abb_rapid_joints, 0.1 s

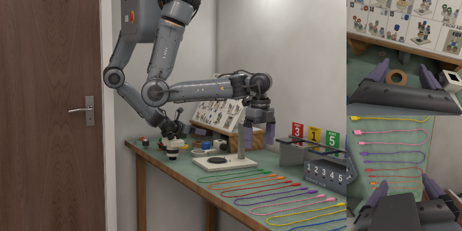R joints -22 -4 20 122 21 -101 35, 269 -380 194, 0 0 -100, -96 -27 0, 94. L joints -29 12 -3 79 20 19 -158, 364 391 84, 94 22 -27, 23 -97 0, 79. Torso joints 650. Base. Camera -492 -1664 528, 33 93 -16, 94 -33 0
T_ROB_R: MoveAbsJ [-21.5,-3.5,19.8,121.9,20.7,-101.3,34.5], vmax, fine, tool0;
T_ROB_R: g_MoveTo 94.0;
T_ROB_L: MoveAbsJ [-28.5,12.5,-3.3,79.4,19.5,19.4,-157.9], vmax, fine, tool0;
T_ROB_L: g_MoveTo 78.7;
Set_torso [650.1];
Set_base [0.0,0.0,0.0];

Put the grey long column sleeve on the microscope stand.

T_ROB_R: MoveAbsJ [-21.3,-3.4,19.7,121.9,20.7,-101.4,34.6], vmax, fine, tool0;
T_ROB_L: MoveAbsJ [-26.2,12.6,-3.5,77.3,19.2,19.2,-157.8], vmax, fine, tool0;
T_ROB_L: g_MoveTo 69.7;
Set_base [-0.1,0.0,0.0];
